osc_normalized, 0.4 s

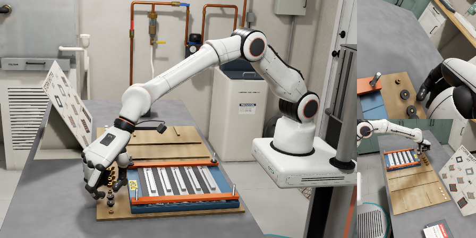R 774 297 23, 0 -1 -100, 77 64 0, 15, tips 24 41 155, 24 93 156, 9 61 105, -14 57 94, -30 55 84. Base. Camera 796 1361 645, -19 -92 -34, -98 18 5

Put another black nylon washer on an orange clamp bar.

[-0.004, 0.006, -0.106, 0.000, 0.000, 0.000, 0.78, 0.000, 0.000, 0.000, 0.000, 0.000, 0.000, 0.000, 0.000, 0.000, 0.000, 0.000, 0.000, 0.000, 0.000, 0.000, 0.000, 0.000, 0.000]
